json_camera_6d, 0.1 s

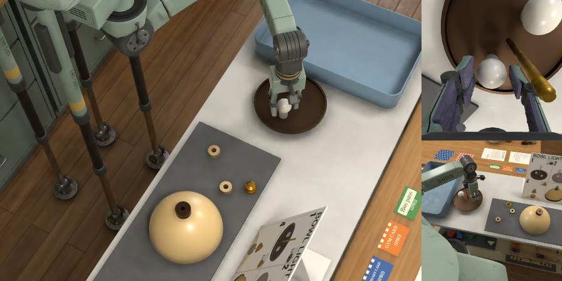R 196 -96 1867, 3 51 86, 99 -14 5, 47. Camera 2452, -4 -52 -86
{"arm": {"position": [0.196, -0.096, 1.867], "rotation": [-0.148, -0.847, 0.511, 0.988, -0.145, 0.047], "gripper": 0.047}}

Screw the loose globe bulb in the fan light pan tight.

{"arm": {"position": [0.196, -0.097, 1.867], "rotation": [-0.483, -0.743, 0.463, 0.875, -0.431, 0.222], "gripper": 0.031}}
